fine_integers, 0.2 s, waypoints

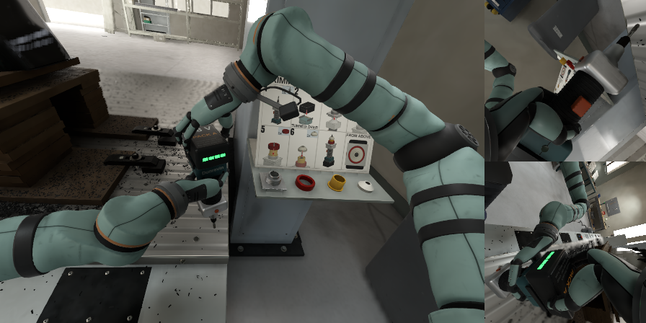R 554 -120 292, 36 -3 -93, -5 100 -5, 58, tips 11 6 104, 18 75 105, 4 76 105. L 570 -130 212, 94 -34 -7, 34 94 0, 24, tips 18 -22 103, 18 -60 104, 4 -57 104. Base. Head -24 20. Camera 244 -39 485, 71 -38 -59, -39 -91 12
55366,-12005,29236,-820,27681,-622,5751,1118,560,10430,1787,7521,10520,364,7621,10506,56977,-12980,21235,2783,16244,-2665,2395,1806,-2187,10256,1805,-6026,10386,401,-5658,10386,0,0,0,-4191,3495

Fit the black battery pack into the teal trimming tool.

55270,-12125,28167,-831,27703,-645,4243,1707,4746,9336,1722,4566,10022,391,6007,10238,56958,-12919,21758,2746,16314,-2716,922,1777,-5273,8963,1713,-3746,9688,357,-4955,10109,-2,-4,0,-4186,3496
